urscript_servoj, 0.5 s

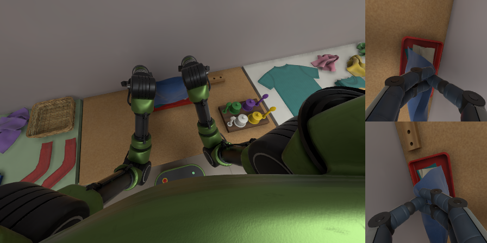R joints -15 9 135 -22 -81 -166, 559 -159 271, 42 -6 -90, -89 14 -43, 0, tips 0 -10 142, 12 -2 145, -12 -6 142. L joints -30 13 128 -31 -82 -159, 558 49 270, 43 3 -90, 90 6 43, 0, tips 0 11 141, 12 3 145, -12 0 142. Torso joints 612. Base. Camera 92 -16 795, 40 -10 -91, -25 -97 0
servoj([-0.2627, 0.1582, 2.3491, -0.3790, -1.4102, -2.8948]) # right
rq_move(255) # right
set_thumb([0.000, -0.010, 0.142]) # right
set_index([0.012, -0.002, 0.145]) # right
set_middle([-0.012, -0.006, 0.142]) # right
servoj([-0.5229, 0.2303, 2.2394, -0.5394, -1.4248, -2.7818]) # left
rq_move(255) # left
set_thumb([0.000, 0.011, 0.141]) # left
set_index([0.012, 0.003, 0.145]) # left
set_middle([-0.012, 0.000, 0.142]) # left
set_torso([0.612])
set_base([0.000, 0.000, 0.0000])

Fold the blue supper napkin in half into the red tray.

servoj([-0.2362, 0.1541, 2.2383, -0.3480, -1.3502, -2.8693]) # right
set_thumb([0.000, 0.010, 0.130]) # right
set_index([0.012, -0.022, 0.133]) # right
set_middle([-0.012, -0.019, 0.134]) # right
servoj([-0.4854, 0.2260, 2.1347, -0.4969, -1.3674, -2.7517]) # left
set_thumb([0.000, -0.009, 0.131]) # left
set_index([0.012, 0.022, 0.133]) # left
set_middle([-0.012, 0.012, 0.135]) # left
